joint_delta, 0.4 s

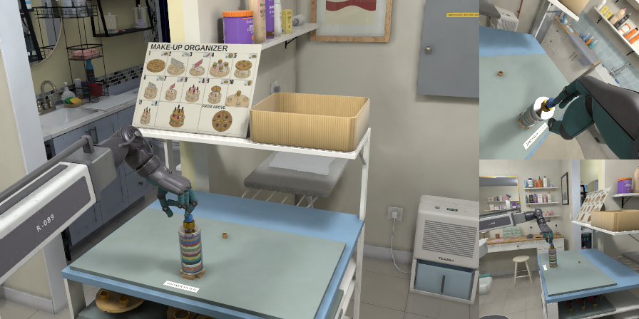R joints -6 97 60 -35 -84 69, 645 -41 211, 0 0 -100, 44 -90 1, 30, tips 15 25 122, 23 70 123, 7 70 123, -9 32 78, -18 33 70. Torso joints 697. Base. Camera -277 -718 775, 83 44 -35, 46 -89 -4

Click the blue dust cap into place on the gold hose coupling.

R499497499500501502501t500500500i500501500r500500499l500500501
